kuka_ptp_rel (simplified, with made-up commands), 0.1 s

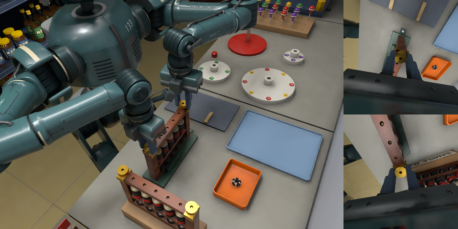R joints 109 43 -97 120 -75 89 163, 368 -138 168, 1 0 -100, 100 5 1, 24. L joints 94 25 -80 118 99 -99 -159, 335 44 168, 0 0 -100, 96 29 0, 24. Torso joints 377. Base. Camera 743 -386 744, -51 47 -72, 74 67 -8

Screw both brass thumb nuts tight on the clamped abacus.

R: PTP_REL {A1 0.04, A2 -0.11, A3 -0.07, A4 -0.08, A5 -0.08, A6 0.12, A7 0.17}
R: GRIP(12.0)
L: GRIP(12.0)
